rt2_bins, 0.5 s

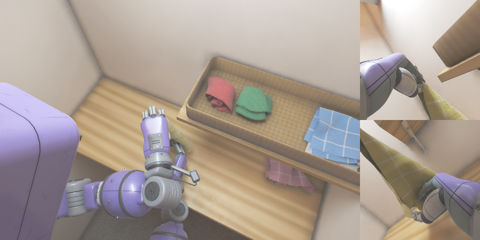R 471 45 903, 41 90 -14, 91 -40 13, 30, tips 15 25 124, 21 69 125, 4 69 125, -13 70 122. L 476 31 1111, 65 46 -60, -49 -35 -80, 0, tips 15 -43 123, 21 -56 125, 4 -55 124, -13 -51 122. Base. Camera 183 -213 1748, 42 26 -87, 44 -90 -5

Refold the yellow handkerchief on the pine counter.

0 131 137 128 128 128 128 156 128 125 128 128 130 128 128 130 128 128 130 128 128 128 128 128 128 128 255 128 128 128 128 128 128 128 128 128 128 128 128 128 128 128
